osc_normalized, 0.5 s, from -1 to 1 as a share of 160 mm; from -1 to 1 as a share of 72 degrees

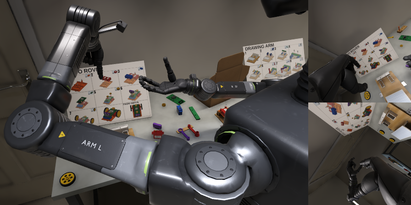R 480 35 348, 34 51 79, 39 69 -61, 96, tips 15 -12 123, 21 106 124, 4 106 125, -13 107 122, -28 104 102. L 568 211 360, 0 2 -100, -96 27 0, 37, tips 15 -11 124, 15 -83 125, 6 -43 74, -10 -40 66, -21 -39 59. Base. Camera -94 386 667, 70 -42 -57, -54 -84 -4

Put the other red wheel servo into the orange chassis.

[0.251, 0.086, -0.320, 0.550, 0.618, -0.070, -1.00, 0.000, 0.000, 0.000, 0.000, 0.000, 0.000, 0.000, 0.000, 0.000, 0.000, 0.000, 0.000, 0.000, 0.000, 0.000, 0.000, 0.003, -0.001, -0.001, 0.001, 0.000, 0.22, 0.000, 0.000, 0.000, 0.000, 0.000, 0.000, 0.000, 0.000, 0.000, 0.000, 0.000, 0.000, 0.000, 0.000, 0.000, 0.000, 0.000, 0.000]
